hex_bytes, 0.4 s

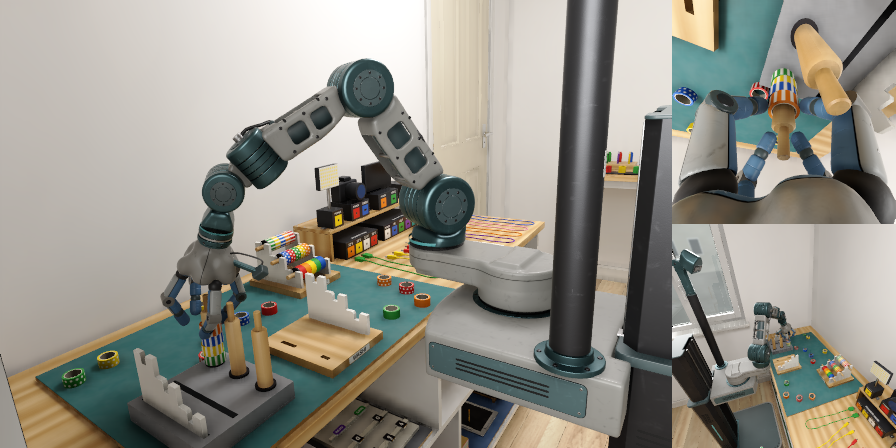R -283 375 795, -33 94 9, -83 -24 -51, 49, tips 0 -41 157, 41 0 157, 0 27 154, -28 0 154. Base. Camera 1294, -2 26 97, 100 7 0

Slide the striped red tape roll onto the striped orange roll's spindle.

7F18117C680080080097A8008138007FA8007FE80085A8147B6800814800800800
